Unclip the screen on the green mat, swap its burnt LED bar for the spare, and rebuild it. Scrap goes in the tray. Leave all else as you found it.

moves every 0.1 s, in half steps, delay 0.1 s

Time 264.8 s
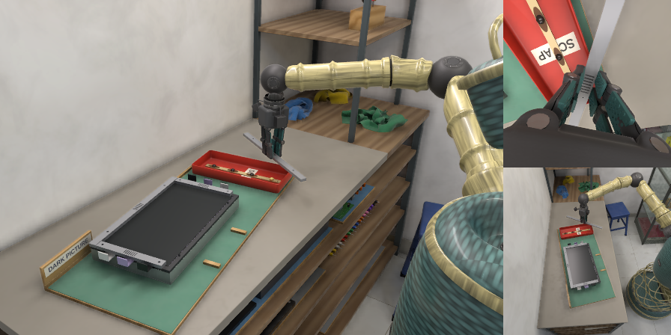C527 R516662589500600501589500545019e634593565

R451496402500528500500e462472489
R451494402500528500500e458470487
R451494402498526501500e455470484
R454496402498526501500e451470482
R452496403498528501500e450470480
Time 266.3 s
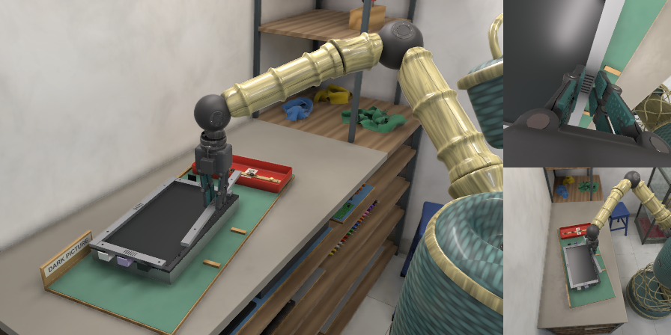C527 R477659509500600501595500469019e589567543

R478522454498512501500e463496478
R489528476498508501500e477504492
R497526492e488508501
R500514500500500500500
R500506500
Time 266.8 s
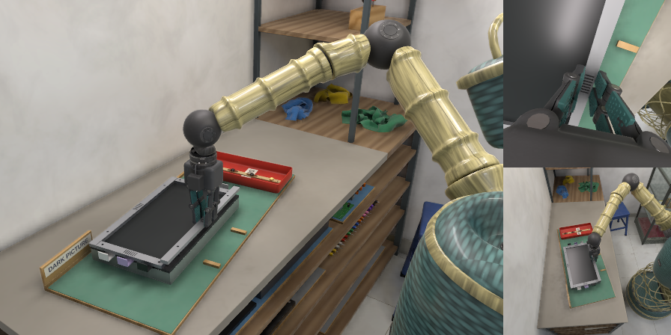C527 R473665501500600500592500460019e580566538

hold
hold
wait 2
R501498502
R501500502
hold
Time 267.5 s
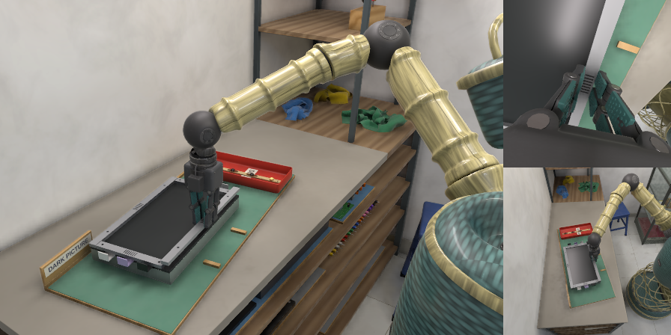C527 R473665501500600500592500461019e579566538

hold
hold
R502506499
R502514499
R502518499
R499516498
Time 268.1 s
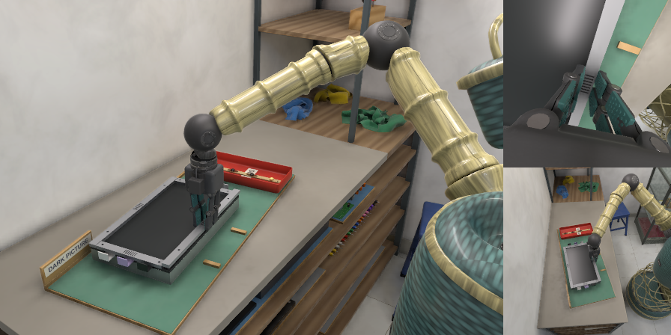C527 R473667501500600500592500461019e579566538

R499514498
R500516497e496512508
R500522500
R500528500
R500534500
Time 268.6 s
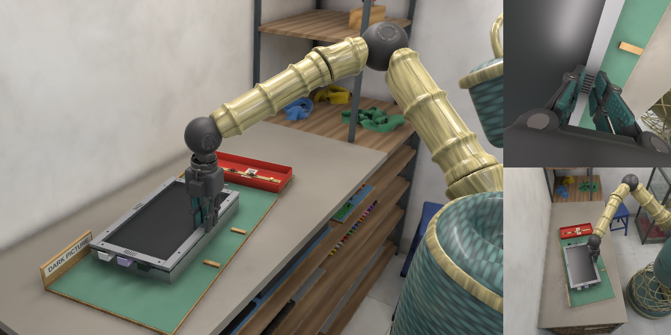C527 R473669501500600501592501461019e578567538

R500538500
R500538500
R500536500
R500530500
R500522500
R500514500
